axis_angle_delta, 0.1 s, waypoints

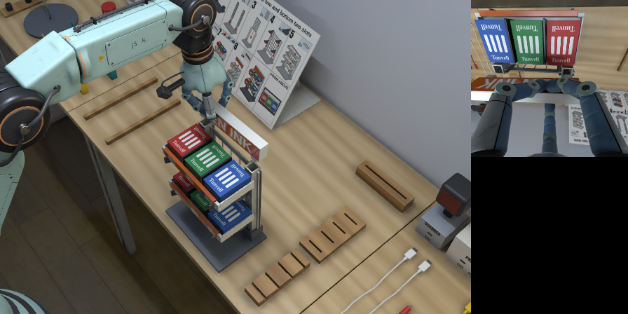R 561 2 1201, 7 -9 -99, 50 86 -4, 16, tips 0 -13 143, 8 -2 139, -23 14 146. Base. Camera 102 -655 2062, 38 48 -79, 77 -63 -1

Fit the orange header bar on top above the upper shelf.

position: 0.0 0.1 -0.4; rotation: 0.22 -0.84 0.49 0.2; gripper: 0.2; thumb: 0.0 0.5 -0.3; index: -1.5 1.1 -0.5; middle: 2.7 -2.1 -1.8
base: 0.0 0.0 0.0
